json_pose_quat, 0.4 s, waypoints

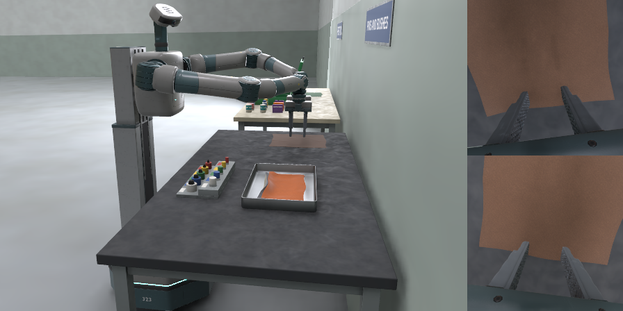R 705 104 60, -1 -1 -100, 100 1 -1, 56. L 704 305 58, 0 -1 -100, -100 -1 0, 56. Base. Camera 745 -1944 534, -17 95 -28, 98 17 -1
{"right": {"position": [0.705, 0.104, 0.060], "rotation": [0.000, -0.705, -0.709, 0.006], "gripper": 0.056}, "left": {"position": [0.704, 0.305, 0.058], "rotation": [0.001, 0.709, -0.705, 0.003], "gripper": 0.056}, "base": [0.000, 0.000, 0.000]}

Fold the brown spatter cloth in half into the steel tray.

{"right": {"position": [0.708, 0.109, 0.014], "rotation": [-0.002, -0.705, -0.709, 0.002]}, "left": {"position": [0.706, 0.308, 0.012], "rotation": [0.002, 0.709, -0.705, 0.003]}, "base": [0.000, 0.000, 0.001]}
